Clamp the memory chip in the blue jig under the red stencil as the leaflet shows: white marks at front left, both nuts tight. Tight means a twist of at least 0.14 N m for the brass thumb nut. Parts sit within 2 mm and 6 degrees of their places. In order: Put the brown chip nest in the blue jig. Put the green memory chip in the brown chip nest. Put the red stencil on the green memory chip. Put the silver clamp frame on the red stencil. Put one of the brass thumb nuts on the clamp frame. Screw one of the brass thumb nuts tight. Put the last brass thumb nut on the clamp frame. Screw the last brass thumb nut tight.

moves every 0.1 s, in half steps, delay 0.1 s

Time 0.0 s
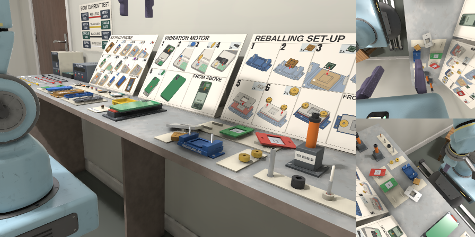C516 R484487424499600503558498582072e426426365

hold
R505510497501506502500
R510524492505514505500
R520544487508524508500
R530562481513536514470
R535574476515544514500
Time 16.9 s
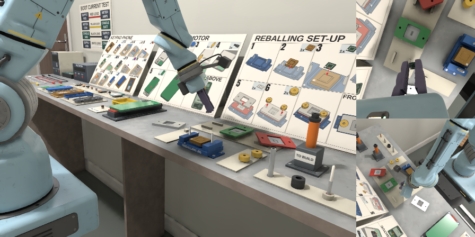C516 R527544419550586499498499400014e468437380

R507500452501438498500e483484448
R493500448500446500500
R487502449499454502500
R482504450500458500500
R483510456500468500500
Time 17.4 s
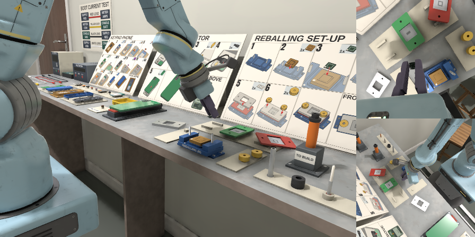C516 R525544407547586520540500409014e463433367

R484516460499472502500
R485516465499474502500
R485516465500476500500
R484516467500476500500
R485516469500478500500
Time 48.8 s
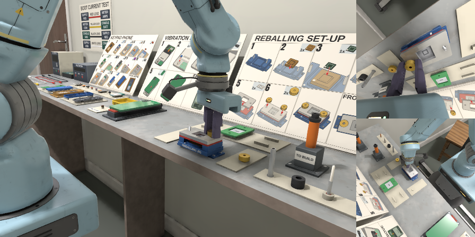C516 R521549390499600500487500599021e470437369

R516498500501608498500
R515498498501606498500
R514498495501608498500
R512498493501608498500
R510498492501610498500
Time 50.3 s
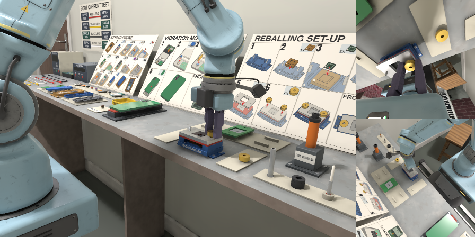C516 R523549385500600500534500406021e466439390

hold
hold
R502500499500500500515
R503500497500492500508
R507500498500450500500
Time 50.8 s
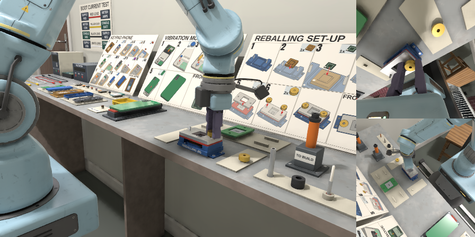C516 R523549384500600500532500405029e466439390

R510500503500408500500
R511500507500388500500
R510500511500388500500
R507500512500384500500
R503500513500386500500e508498469
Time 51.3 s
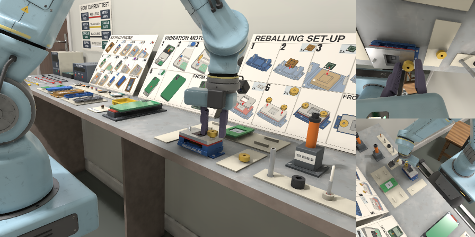C516 R526549387500600500599500486029e469439383

R499498512498386499500e506496469
R497498512498388499500
R494500513500386500500
R491502512500386500500
R489500510500388500500
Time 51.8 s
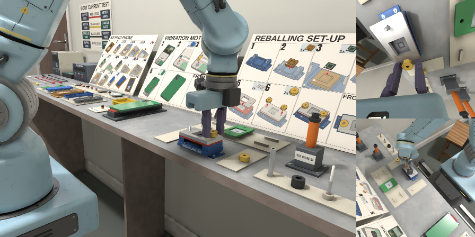C516 R524549390500600500567500575029e470438375

R488500507500386500500
R487500503498388499500
R487500501498388499500
R486500498500388500500
R487500494500386500500e502500463
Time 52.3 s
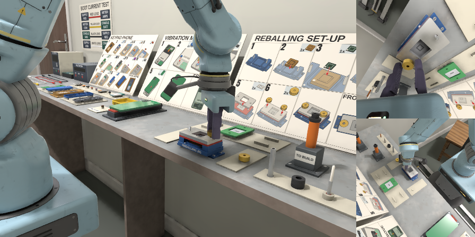C516 R521549391500600500465500594029e470437369

R488500491500386500500
R490500489498388499500
R493500488498388499500
R497500487500392500500
R499500487499390502500
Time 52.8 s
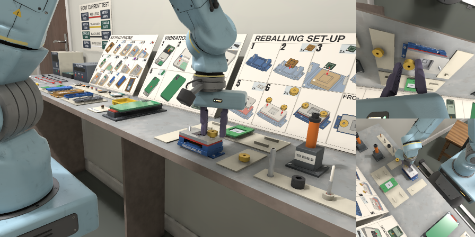C516 R519549388500600500401500514029e471437359

R501500488499392502500
R504502486500392500500e511510457
R506502487500392500496
R506500493500426500500
R508500502500470500473
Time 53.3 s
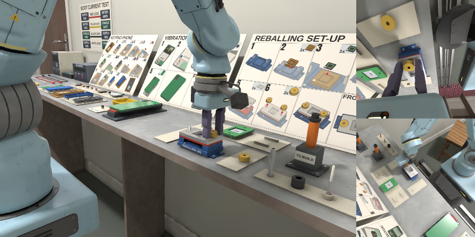C516 R520549385500600500430500428025e474440350

hold
R501500502
hold
hold
R499500504500534500500
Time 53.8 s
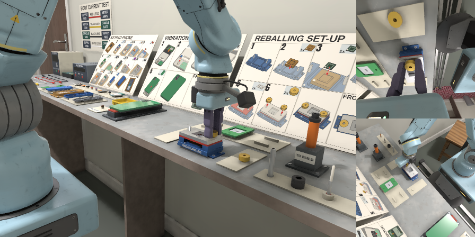C516 R520549385500600500433500426021e474440350

R496500507502580501500
R497500510502602501500
R499500512500608500500
R501500513501612498500
R505500514501614498500
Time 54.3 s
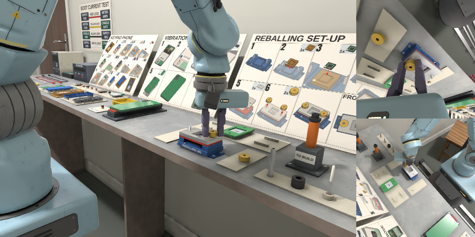C516 R519549387499600500400499507021e472438359

R507500512501616498500
R510500511501618498500
R512500509501616498500
R514500508501614498500
R515500506501616498500
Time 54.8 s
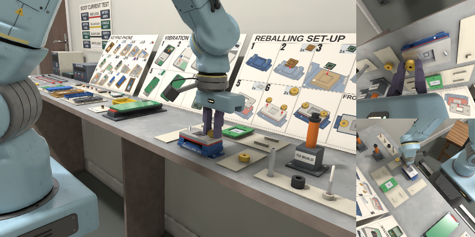C516 R520549389499600500461500592021e470437368

R515500504501614498500e500502523
R516500500501614498500
R515500498501614498500
R514500495501616498500
R512500493501616498500
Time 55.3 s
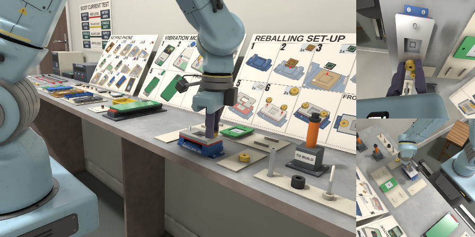C516 R523550389499600500563501578021e470438375

R511500490501618498500
R509500490501614498500
R505500489501614498500
R503500488501618498500
R501500490501618498500
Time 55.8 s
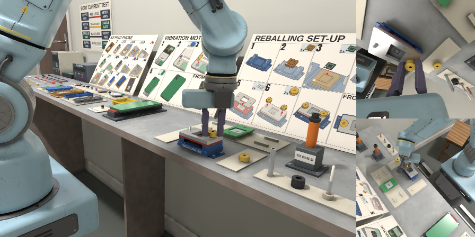C516 R524550387499600500598501480021e469438382

R499500489500616500500e492502521
R496500493500614500500e492502523
R493500494500614500500
R495500497500588500500
R498500499500544500500
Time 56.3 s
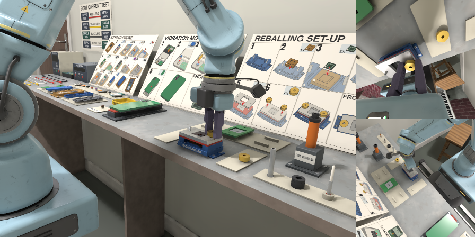C516 R523549385499600500535500406021e466439389

R500500500501512498500
hold
hold
R502500499500498500515
R503500497500492500508
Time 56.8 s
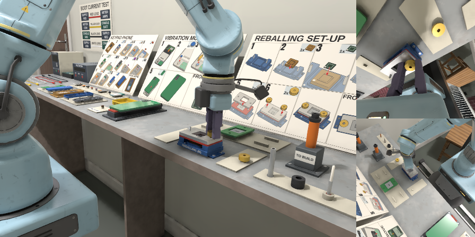C516 R523549385500600500530500405021e466439390

R507500498500452500500
R510500503500410500500
R511500507501392498500
R510500509501386498500
R507498512500388500500
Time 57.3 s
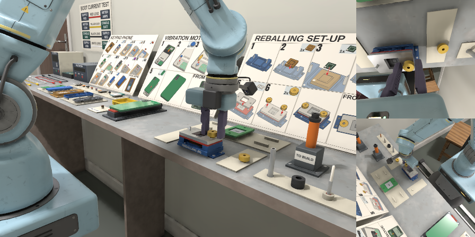C516 R525550386500600500593500464029e468439384

R505498514498390499500
R498500514498390499500e508498471
R496500514500388500500
R495500511500388500500
R493500511498390499500
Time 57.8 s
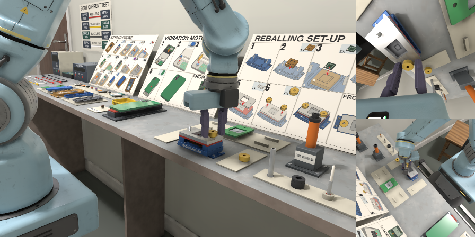C516 R525549389500600500583500556029e470438376

R489500510498390499500
R488500507500390500500
R487500503500388500500
R487500501498390499500
R488500499498390499500
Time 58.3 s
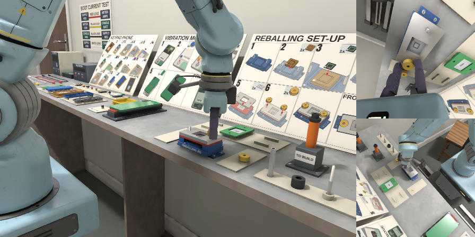C516 R522549391500600500492500600029e470437370

R487500494498386499500e503500466
R488500493500388500500
R490500491500390500500
R492502490500388500500
R495502486500390500500
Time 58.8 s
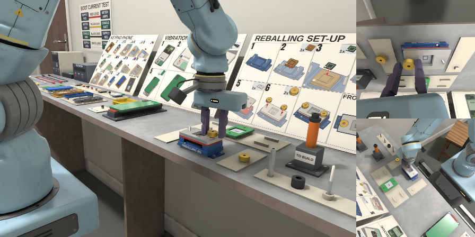C516 R519549389500600500408500539029e471437361

R498500485498390499500
R499500487498396499496
R504500493500434500500
R506500500500478500475
R506500502500498500500
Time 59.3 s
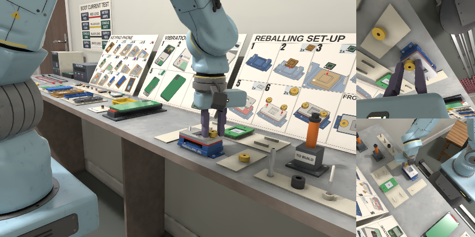C516 R519549386500600500405500469022e472438355

hold
hold
R501500502500510500500
R502500507502548501500
R501500511502590501500
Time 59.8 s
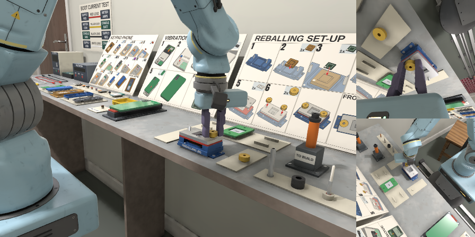C516 R519549387500600500401500485021e472438357

R503500511500610500500
R507500512500614500500
R510500511501616498500e499500527
R512500509501612498500e500500525
R512500507502616499500
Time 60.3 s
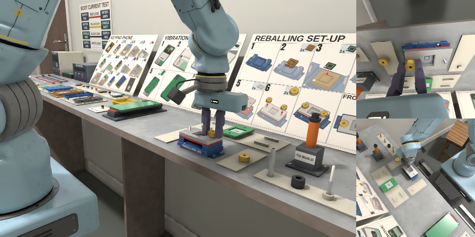C516 R520550389499600500447500585021e471437365

R515500506502616499500
R515500504501612498500
R516500502501614498500
R515500498502616499500
R514500495502614499500
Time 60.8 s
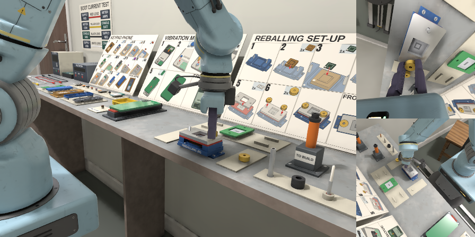C516 R522550390499600500538500592021e470437373

R512500493501616498500
R510500492501614498500
R509500490502616499500
R507500489502614499500
R505500489500614500500e495502519
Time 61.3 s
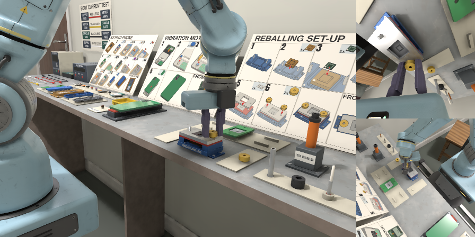C516 R524550388500600500600500510021e469438380

R501500490500614500500
R499500489500614500500
R496500491502614501500
R494500492502614501500
R493500496502604501500
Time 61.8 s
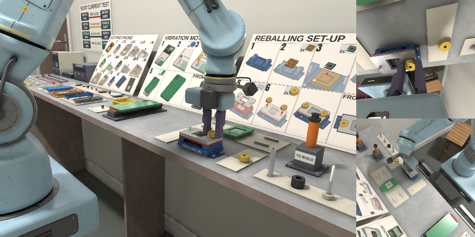C516 R523550385500600500556500417021e467439387

R496500499500566500500
hold
hold
hold
R502500499500500500514
R503500497500492500508
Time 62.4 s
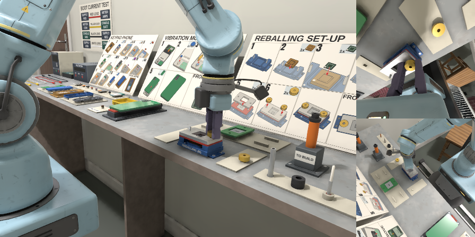C516 R523550385500600500529500404021e466439390

R507500498500450500500
R510500501500408500500
R511500507500392500500
R510500511500388500500
R507498512500388500500e511496468
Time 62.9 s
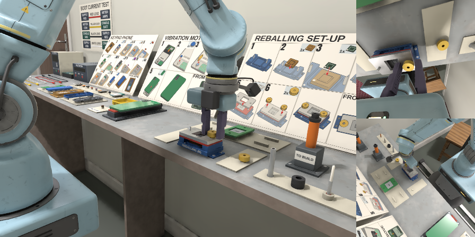C516 R525550385500600500583500444029e469439384

R503498513500388500500e509496467
R501500513499388498500
R498500514499388498500
R494500513500386500500
R491500510499390502500
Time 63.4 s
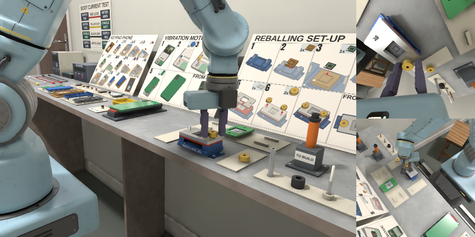C516 R525549389500600500589500546029e470438377

R489500510498388499500
R488500507498388499500
R489500503498390499500
R487500501500388500500e502498468
R486500498500388500500e503498466
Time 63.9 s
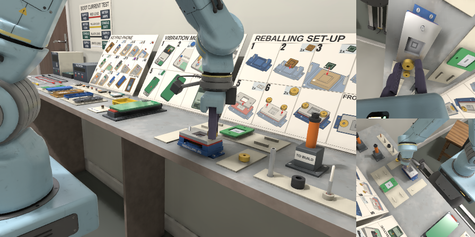C516 R522550391500600500502500600029e471437370

R487500494500388500500e501500467
R489500495498388499500e500500469
R490500491498390499500
R491502487500388500500
R495502486500390500500
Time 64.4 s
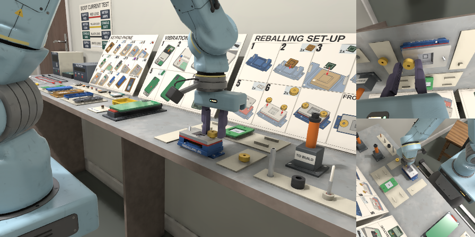C516 R519549389500600500413500550029e471437361

R497500487500388500500
R501500488499396502496
R504500493500434500500
R506500500500476500473
R504500501
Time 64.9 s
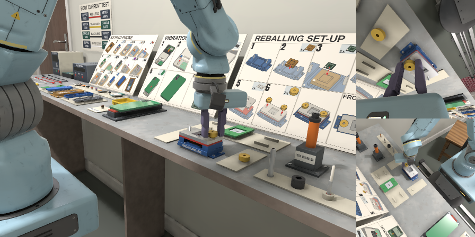C516 R519550386500600500405500470023e473439355

hold
hold
R502500501500510500500
R503500505501550498500
R502500509501590498500
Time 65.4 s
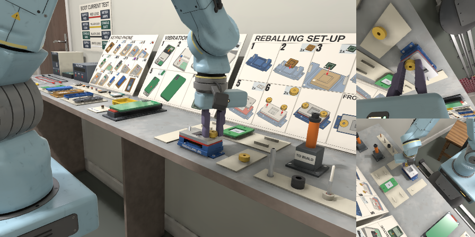C516 R519550387499600500403499477021e472438356

R504500509501608498500
R506500510501614498500
R508500510501614498500
R510500509501612498500
R512500507501614498500
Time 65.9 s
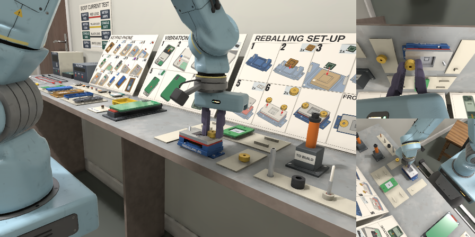C516 R520550389499600500430500571021e471437366

R513500506501614498500e500500523
R514500504501612498500
R514500502501612498500
R513500499501614498500
R513500497502614499500
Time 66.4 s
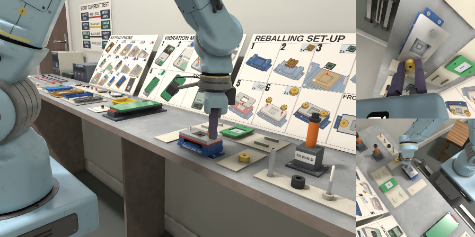C516 R522550390499600500528501596021e470438373

R512500495502616499500
R510500492502614499500
R508500492502612499500
R506500491501614498500
R503500490500616500500
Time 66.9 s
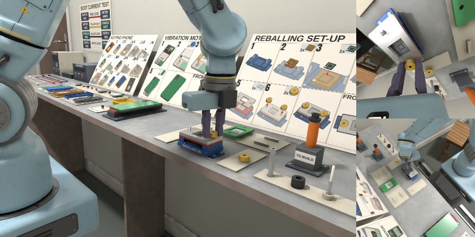C516 R524550388499600500598501521021e469438380

R501500490502616501500
R498500491502614501500e492502521
R498500493500612500500e492502523
R495500495500614500500
R495500497502606501500
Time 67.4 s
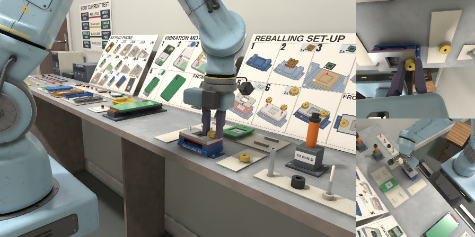C516 R523550385499600500565500424021e467439387

R496500499502568501500
R500500500
hold
hold
R502500499501502498514
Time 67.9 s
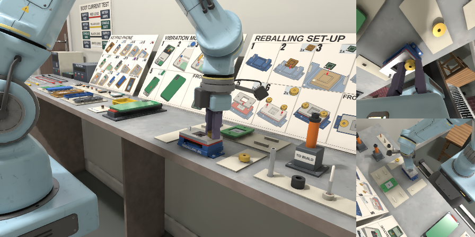C516 R522550385499600500531500405021e466439390

R505500497501494498508
R507500498500454500500
R510500503500410500500
R511500507500392500500
R510498511500386500500
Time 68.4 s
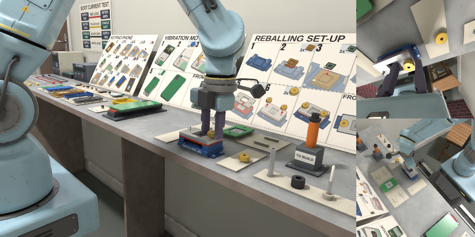C516 R524550385500600500569500427033e468439385

R507498512500388500500
R503500513500390500500e510498470
R501500513498388499500e508498469
R499500512498388499500
R494500513500388500500
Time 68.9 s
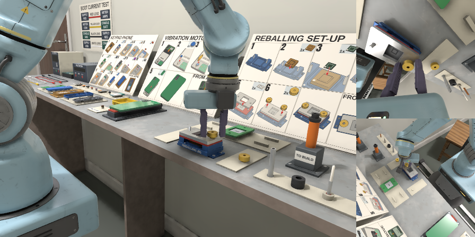C516 R525550388500600500596500526029e470438378

R493500512500388500500
R490500508498388499500
R488500507498388499500
R488500505500390500500
R487500501500388500500
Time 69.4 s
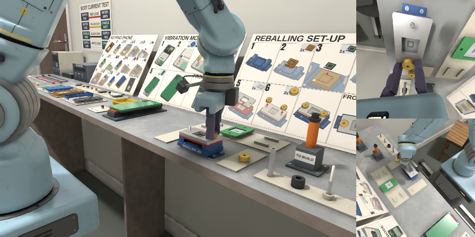C516 R523550391500600500513500599029e471438371

R486500498500388500500
R486500496498390499500e502500468
R489500493498388499500
R490500489500388500500
R491502487500388500500
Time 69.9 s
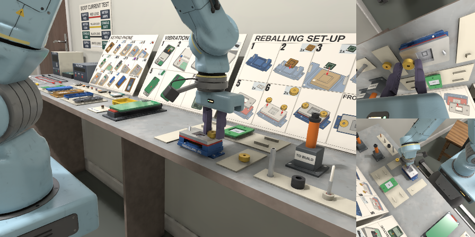C516 R520550390500600500426500567029e471437363

R493502486500388500500
R497500487500390500500
R501500488498396499496
R504500493498438499500
R506500500500478500474
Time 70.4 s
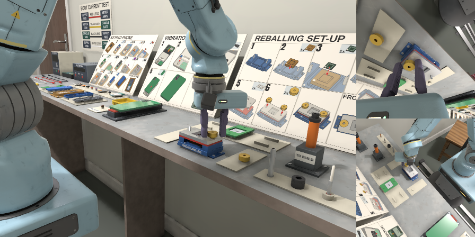C516 R519550386500600500404500474025e472438355

hold
hold
hold
R501500502500510500500
R502500507500550500500
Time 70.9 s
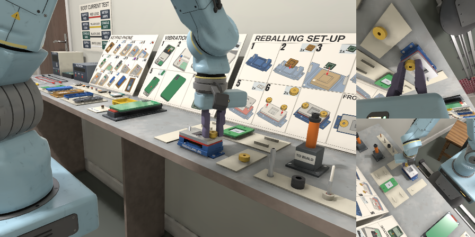C516 R519550386500600500405500470021e472439355

R502500509502592501500
R505500512502612501500
R507500512500618500500e498498531
R510500511500616500500
R512500509502616499500
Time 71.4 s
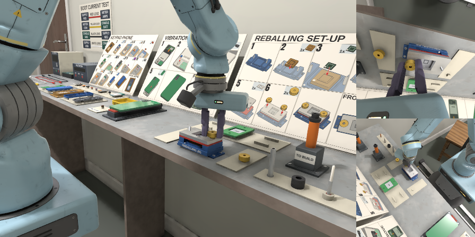C516 R519550389499600500417500556021e471438363

R512500507502614499500
R513500506501616498500
R515500504501616498500
R515500500502618499500
R515500498502618499500
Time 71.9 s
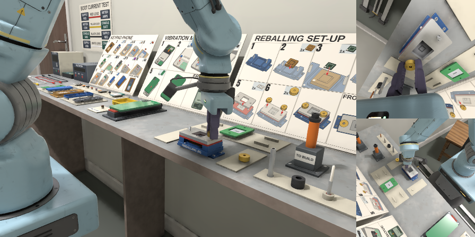C516 R522550390499600500511500599021e470437372

R514500495502618501500
R512500493500616500500
R510500492501614498500
R507500489501616498500e497502520
R505500489501618498500
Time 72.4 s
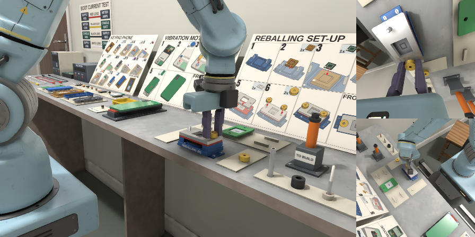C516 R524550388499600500593501537021e470438379

R503500490500618500500
R501500490502614501500
R498500491502614499500
R496500493500612500500
R495500495500596500500
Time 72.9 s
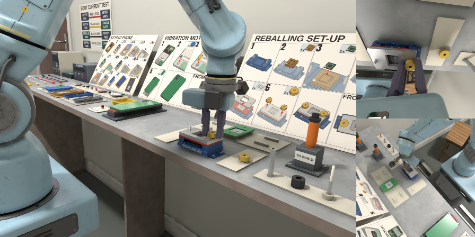C516 R524550386500600500575500434021e468439386

R495500497500572500500
R496500499500550500500
R498500499500534500500
R500500500500518500500
hold
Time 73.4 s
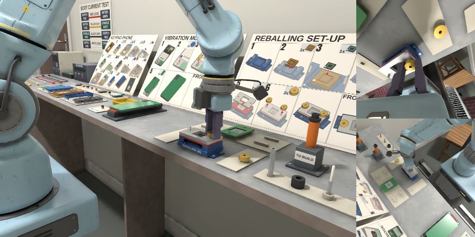C516 R523550385500600500531500405021e466439390

hold
R500500500502514501500
R498500501502524499500
R498500501501518498500e497498497
hold
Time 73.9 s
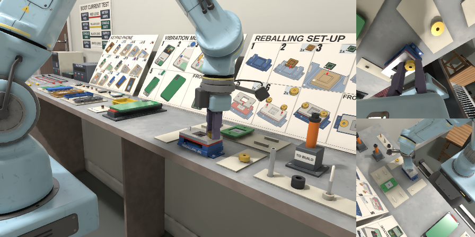C516 R523550385500600500521500402021e466439390

hold
hold
R500500500499500502514
R501500498499500502508
R501498496
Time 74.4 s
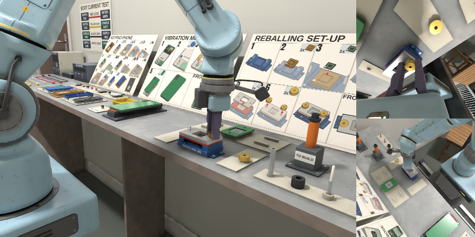C516 R523550384500600500520500402029e466439390

R501496496
hold
hold
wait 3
R500494500
R500486500
